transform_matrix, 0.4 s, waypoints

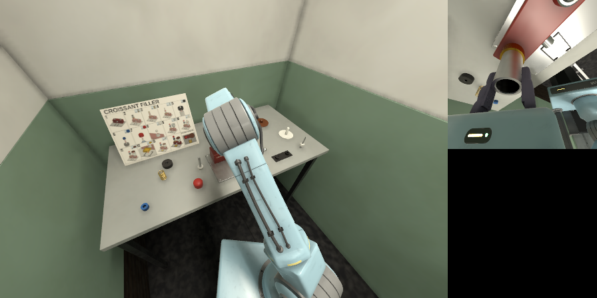R 578 249 156, 0 0 -100, -15 -99 0, 41. Base. Head 5 45. Camera 21 191 646, 70 6 -71, 8 -100 0
matrix: 0.989 -0.146 0.001 0.578 -0.146 -0.989 0.001 0.249 0.001 -0.001 -1.000 0.156; gripper: 0.041
base: 0.000 0.000 0.000
head: 0.084 0.789

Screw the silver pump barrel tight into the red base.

matrix: 0.990 -0.142 0.001 0.578 -0.142 -0.990 0.001 0.249 0.001 -0.001 -1.000 0.156; gripper: 0.053
head: 0.083 0.789
